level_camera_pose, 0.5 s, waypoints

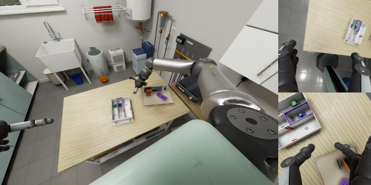R -34 627 558, -35 93 13, 19 -7 98, 48, tips 0 -33 145, 23 101 131, 0 32 147, -23 101 131. L -413 358 111, -7 92 38, 88 -12 46, 126, tips 0 76 145, 23 -74 147, 0 -74 147, -23 -74 147. Base. Head -28 50. Camera 783, 0 77 64, 100 0 0
R491657390465593513519493598048t500500500i500500500m500500500r500500500 L397589278493592538588488546126t500500500i500500500m500500500r500500500 B500500500 E500500

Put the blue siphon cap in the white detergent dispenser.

R537652408471593525553494584048t500501500i500502498r500502498
